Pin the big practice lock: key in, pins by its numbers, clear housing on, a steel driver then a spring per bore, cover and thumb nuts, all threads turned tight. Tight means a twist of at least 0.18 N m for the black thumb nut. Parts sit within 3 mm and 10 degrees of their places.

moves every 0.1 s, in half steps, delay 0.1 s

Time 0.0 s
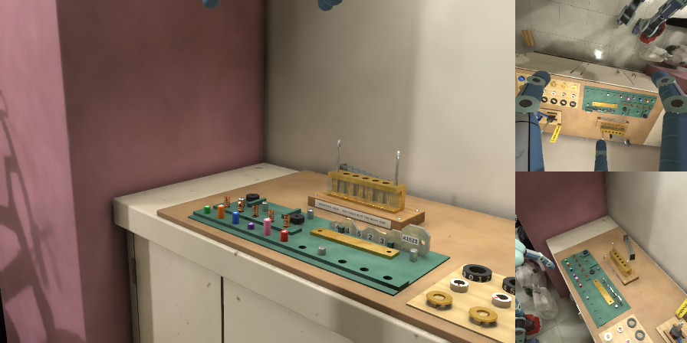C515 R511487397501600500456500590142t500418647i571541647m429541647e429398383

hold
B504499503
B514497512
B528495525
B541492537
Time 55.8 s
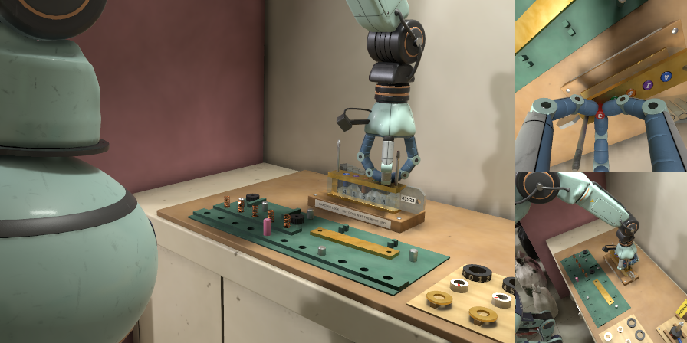C515 R561563485501600500526500597007t500487631i509505632m491506632e511442445

hold
Rt500502499i497498498m503498498
Rt500501500i499500500m501500500
Rt500498500i502501500m498501500
Rt500496500i503502500m496502500
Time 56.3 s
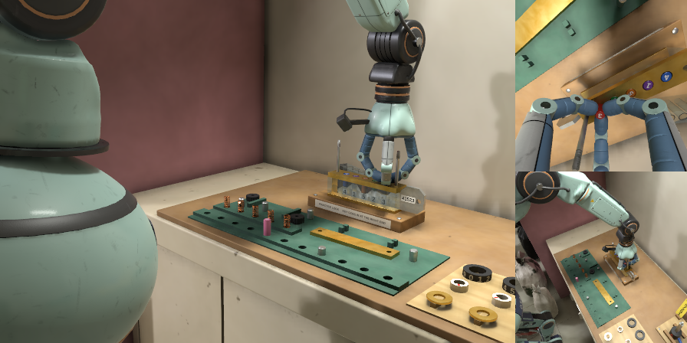C515 R561563485501600500526500597008t500487632i510505632m490506632e511442445

Rt500492500i508505500m492504500
Rt500493500m492504500
Rt500496500m495503500
hold
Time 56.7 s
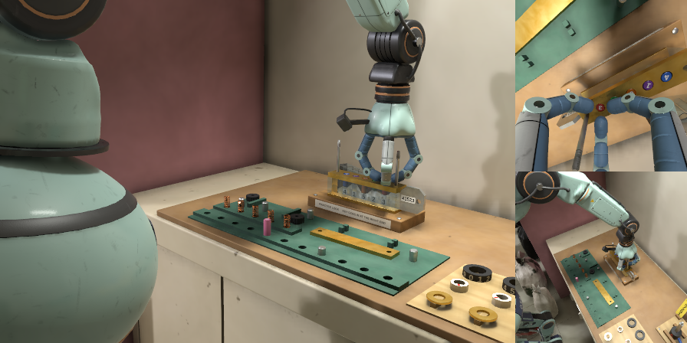C515 R561563485501600500526500597025t500479632i517510632m483510632e511442445

hold
Rt500500501
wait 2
R500472500500498500500t500489501i510506502m489506502
R500444500500490500500t500486506i515509509m485509509
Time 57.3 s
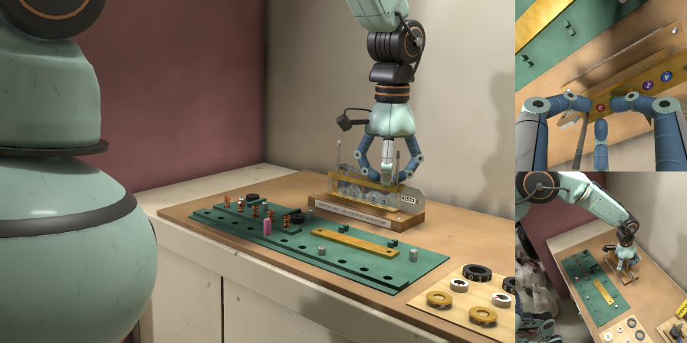C515 R561561485501600500525500597031t500476633i520512633m480512633e510441445

R500430500502462500500t500486507i514508508m486508508
R500428502500432502500t500493505
R500426504500418502500
R500428510500416502500t500498501
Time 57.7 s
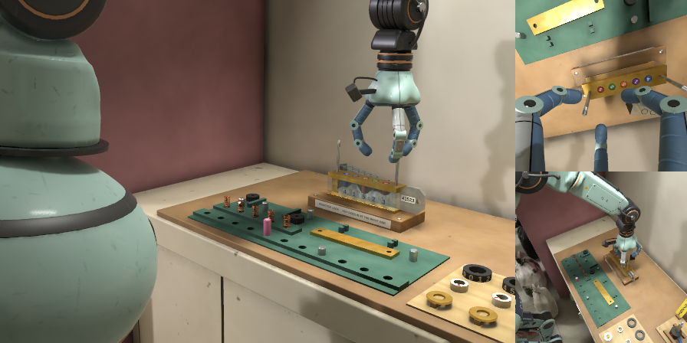C515 R561546485500600501483499598061t500463640i534519641m466519641e506432441

R500442516500428500500
R500462526500440500500t500500499
R499494540500440502500t500501499
R501520552500432502500t500499501
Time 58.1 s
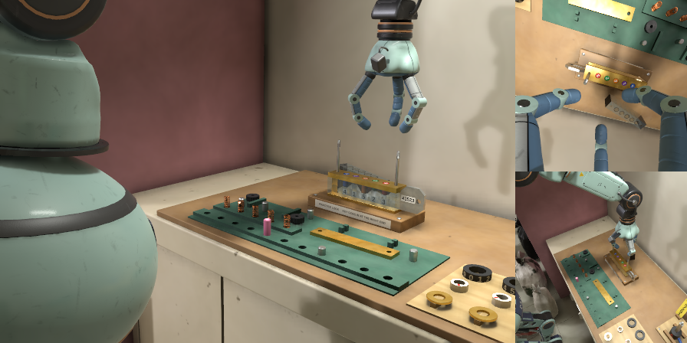C515 R561537489500600501442499582061t500462640i534520641m466520641e504429441

R501544556500420500500
R499556558502408500500t500499501
R499562558502406500500
R499564556502404500500
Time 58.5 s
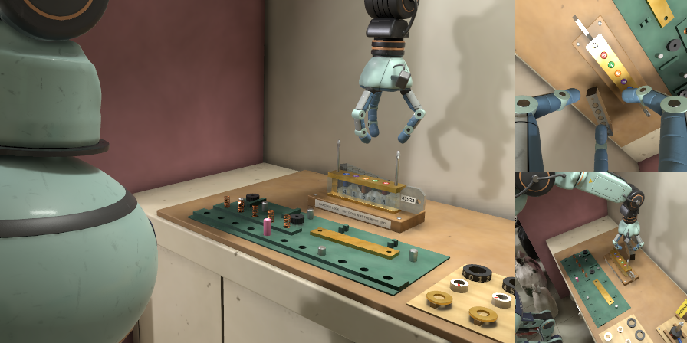C515 R561548503499600500403499524062t500461641i534520641m466520641e507443451

R499566554502404500500
R499564550502410500500
R499558544502436498500
R499546536502466498500
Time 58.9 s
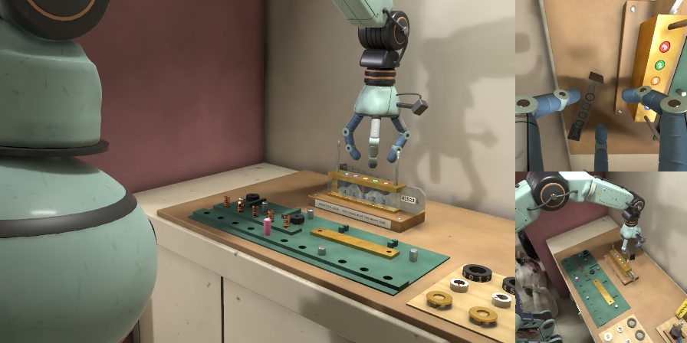C515 R560562514499600500407499463062t500461641i534520641m466520641e509459458

R500526520
hold
R500498500500500500500
hold
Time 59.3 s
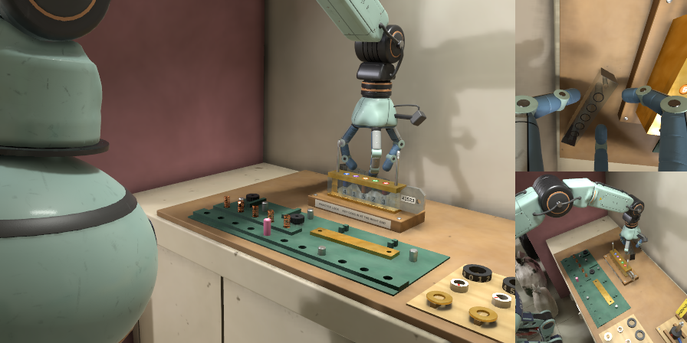C515 R560565517499600500409500457062t500461641i534520641m466520641e509464459

hold
R500512500
R500524500
R500532500500500498500
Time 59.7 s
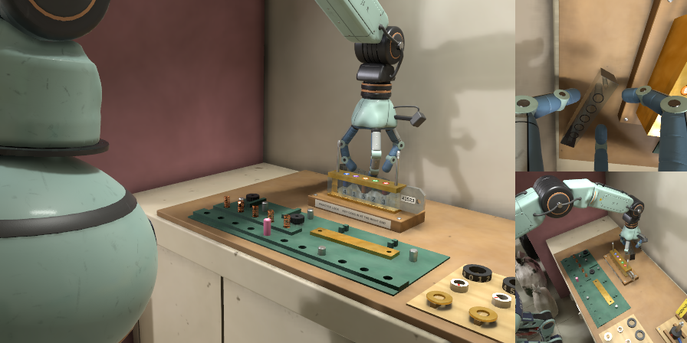C515 R560566517499600500410499457062t500461641i534520641m466520641e509464459

R502530500
R500526500
R500522498
R500514500
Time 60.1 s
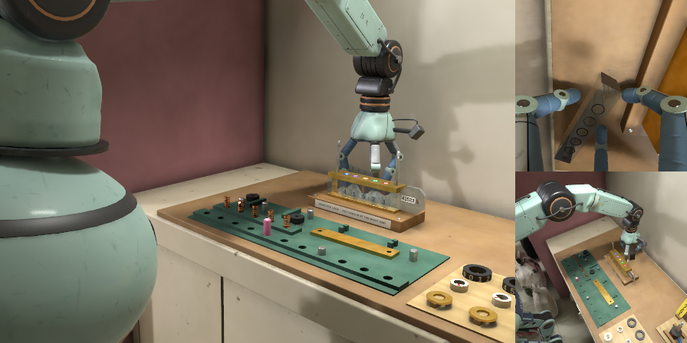C515 R560573517500600500410500457062t500461641i534520641m466520641e509469460

R500508500
R500504500
hold
hold
Rt500502498i496497494m505497494
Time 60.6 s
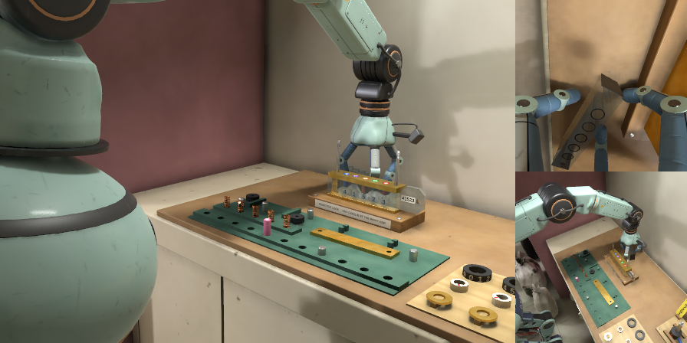C515 R561574517500600500410500457062t500461641i534520641m466520641e509470460

Rt500505494
Ri496498494m504498494
Rt500503496i496498496m504498496
Ri496498498m504498498
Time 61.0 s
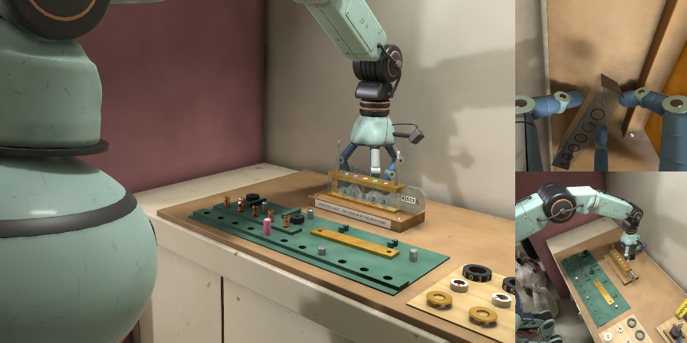C515 R561574517500600500410500457050t500466635i528516634m472516634e509470460

Rt500501499i496498499m504498499
Rt500502498m505497500
Rt500503498i495497500
Rt500504499m504497500
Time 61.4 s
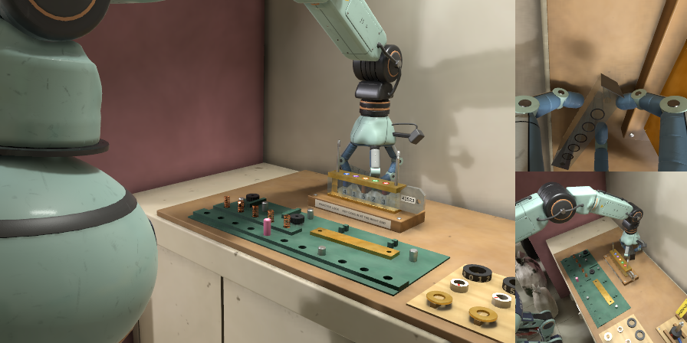C515 R560574517500600500410500457042t500468633i524514633m477514633e509470460

Rt500504500i495497500m505497500
Rt500503500i495497500m505497500
Rt500497500i495497499m505497499
Rt500502499i499499499m501499499
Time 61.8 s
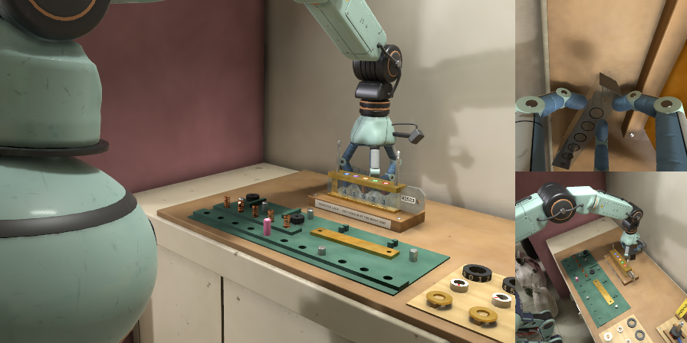C515 R560574517500600500410500457034t500470633i519511633m481512633e509470460

Rt500507498i496497497m504496497
Rt500511496i492495494m509494494
Rt500512495i488493492m512492491
Ri490492493
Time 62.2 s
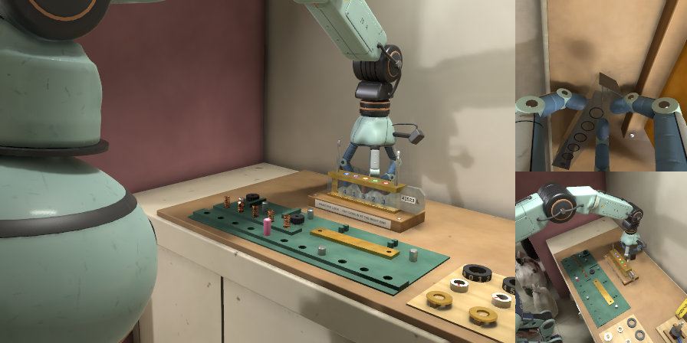C515 R561574517500600500410500457028t500472633i515511631m485512632e509470460

Rt500512494m510491493
Ri493491495m507491495
hold
hold
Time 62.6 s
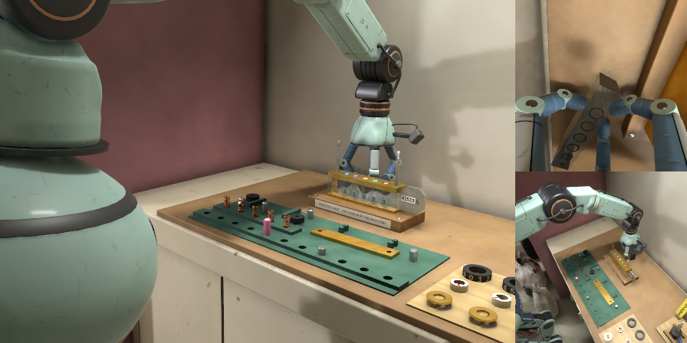C515 R561574517500600500410500457026t500472633i514511631m487512631e509470460

R498490502
R492480504
R472474514t500512494i493490494m506490494
R450472527
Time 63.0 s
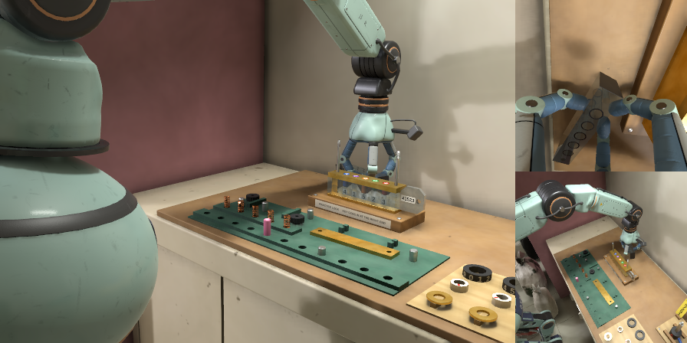C515 R558571518500600500409500457026t500472633i514511631m487511632e508466461

R431470537
R423472541i494489494m506490493
R425480539
R435492533
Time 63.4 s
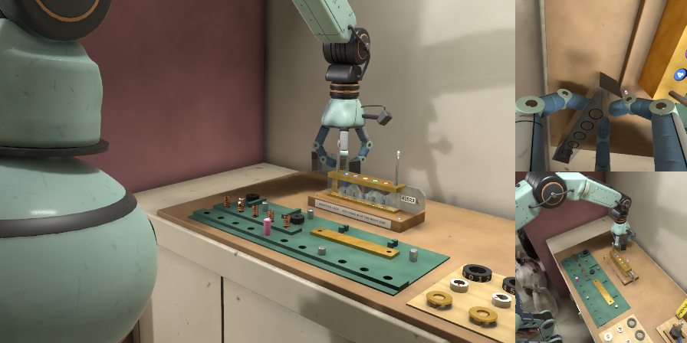C515 R542566526501600500410501457026t500472633i513511631m487511632e500458465

R456510523
R476526514
R490540506t500513493i495489494
R498544500
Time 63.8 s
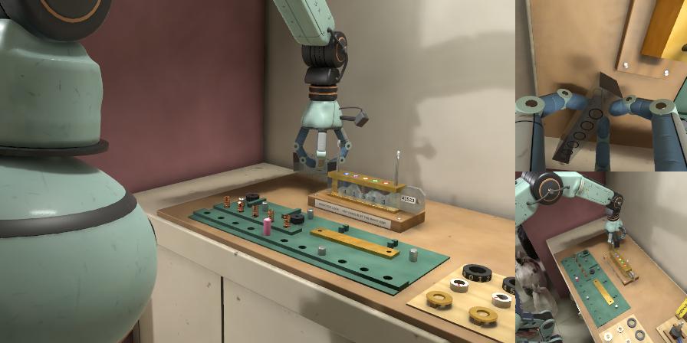C515 R535571529500600500409500457026t500472633i513511631m487511632e497461468

R500528500502500500500
Ri496489494m505490494
hold
Rm504490496
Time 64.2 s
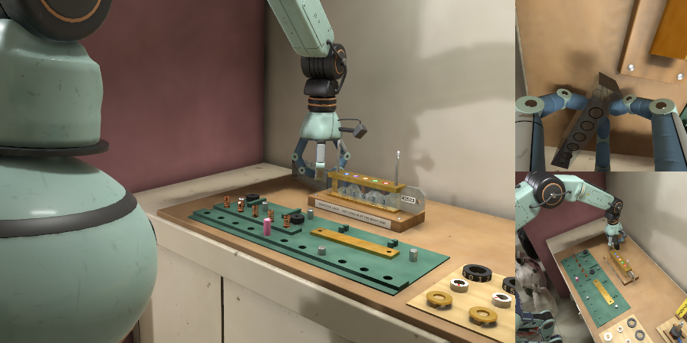C515 R535574530500600500409500457026t500471633i514511631m487511631e497463468

R500502500t500510495i496492496m503493497
Rt500504498i499497499m501497499
Rt500499501i501501500m499501500
Rt500497504i503502500m497502500
Rt500496507i505503500m495503500
Rt500487512i519509508m480509508
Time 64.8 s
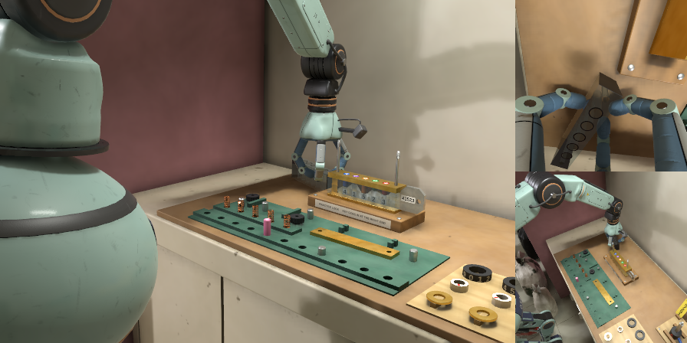C515 R535574530500600500409500457029t500469635i515512631m486512631e497463468

Rt500489509i517507508m483507508
Rt500495502i512505506
Rt500504494
Rt500504494i501500500m498500500
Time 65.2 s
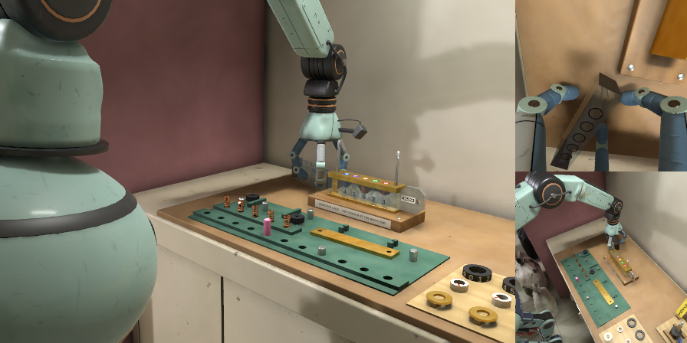C515 R535574530500600500409500457061t500459645i532519639m469519639e497463468

hold
hold
hold
hold
R500480500t500499502i502501502m499500502
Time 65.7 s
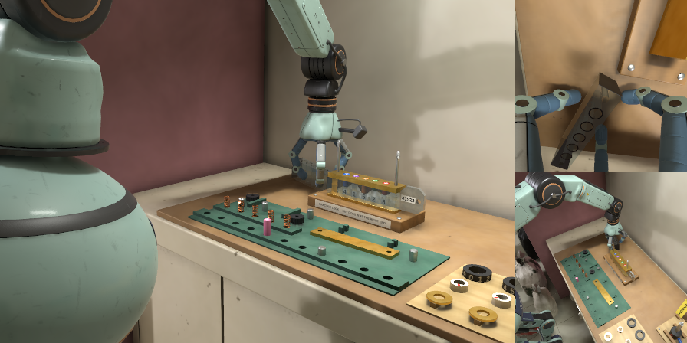C515 R535574530500600500409500457059t500462639i532519639m467519639e497463468

R500458500500502500500
R500452500500518500500t500499501
R500460500500538500500
R498470504500562500500
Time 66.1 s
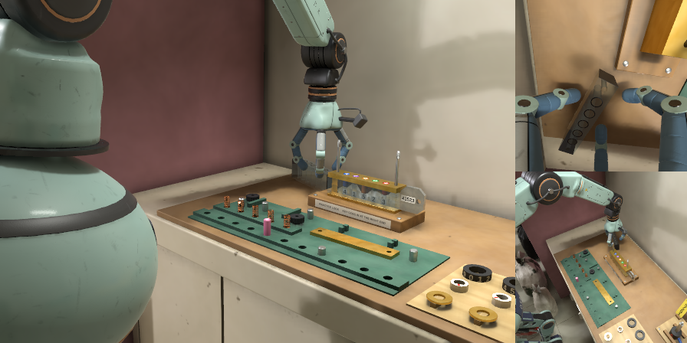C515 R535566529500600501406501466062t500461641i534520641m466519641e496457467

R496478510498580500500
R494486514498588500500
R494490516500590500500
R492492518500590500500
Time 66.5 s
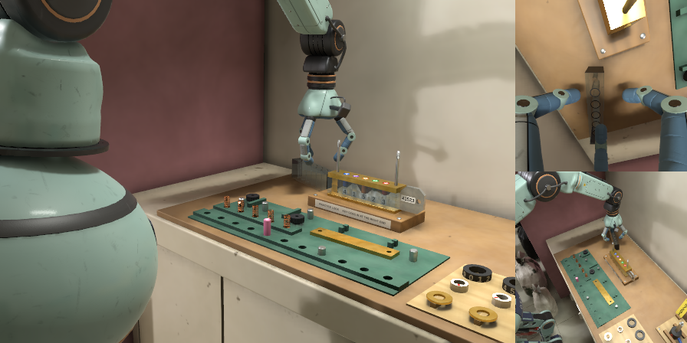C515 R535562531500600500401500517062t500461641i534520641m466519641e496456467

R490496520500590500500
R492498520500588498500
R492500518498590500500
R492504518500590500500
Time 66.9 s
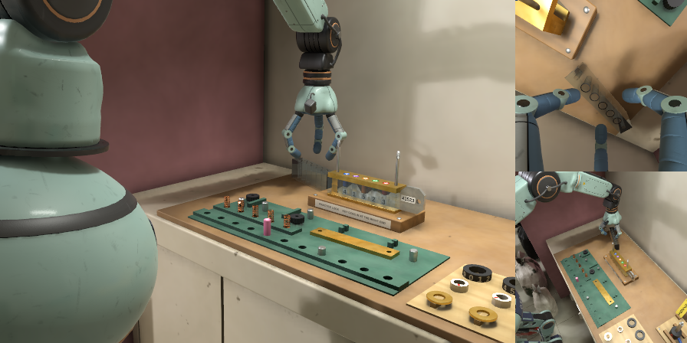C515 R532561536500600500440500580062t500461641i534520641m466519641e494459469

R494510516500588500500
R496516510500578500500
R498522504500564500500
R498514500500538498500
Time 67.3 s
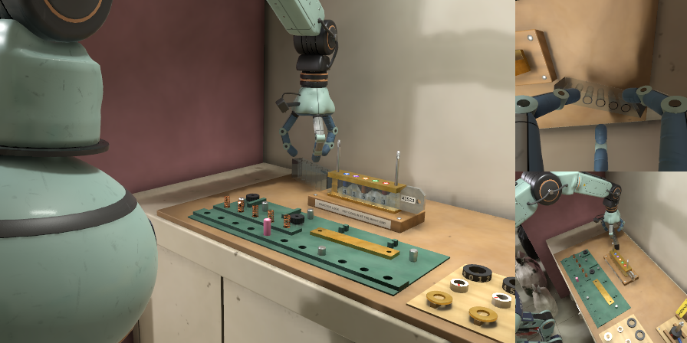C515 R531564538500600500497500600062t500461641i534520641m466519641e494464471

R500504500
R500500500500502500500
hold
R500502500
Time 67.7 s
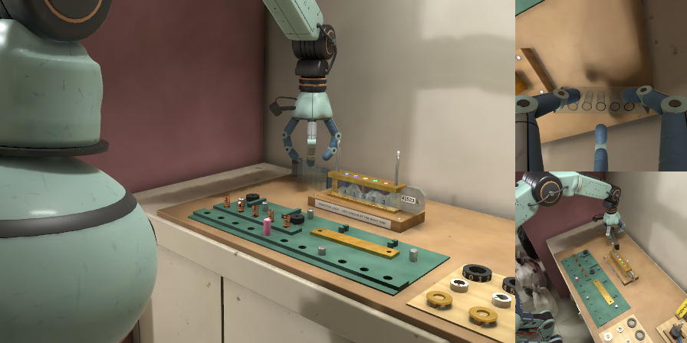C515 R531565538500600500508500600062t500461641i534520641m466519641e493464471

R500512500
R502524500
R504530500
R504530502502500500500
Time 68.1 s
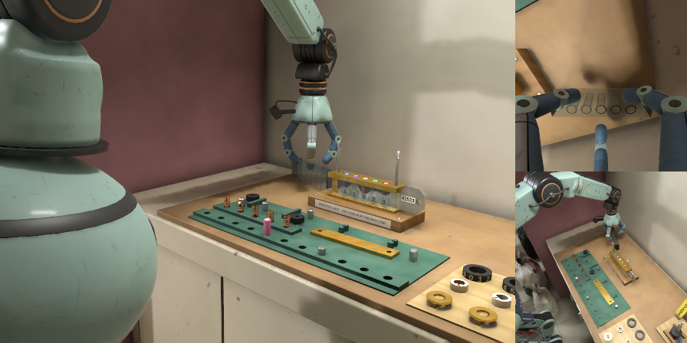C515 R531568538500600499508501600062t500461641i534520641m466519641e494467471

R500526500
R500520500
R500514500
R500510500
